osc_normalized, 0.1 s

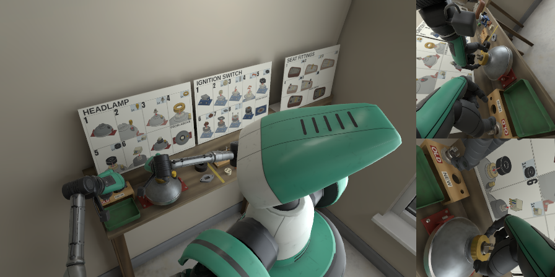R 514 -24 106, 1 -45 -89, 100 2 0, 31, tips 15 15 124, 15 77 125, 6 45 63, -10 42 56, -22 42 51. L 552 159 128, 42 -7 -90, 8 100 -4, 18, tips 15 -24 124, 15 -70 126, 7 -43 74, -10 -40 66, -22 -39 59. Base. Camera -73 428 901, 49 -60 -63, -75 -66 5

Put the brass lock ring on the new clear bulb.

[0.000, -0.001, 0.039, 0.000, 0.000, 0.000, 0.36, 0.007, -0.007, 0.000, 0.000, 0.014, 0.001, 0.000, 0.000, 0.000, 0.000, 0.000, 0.000, 0.000, 0.000, 0.000, 0.000, 0.000, 0.000, 0.000, 0.000, 0.000, 0.63, 0.000, 0.000, 0.000, 0.000, 0.000, 0.000, 0.000, 0.000, 0.000, 0.000, 0.000, 0.000, 0.000, 0.000, 0.000, 0.000, 0.000, 0.000]
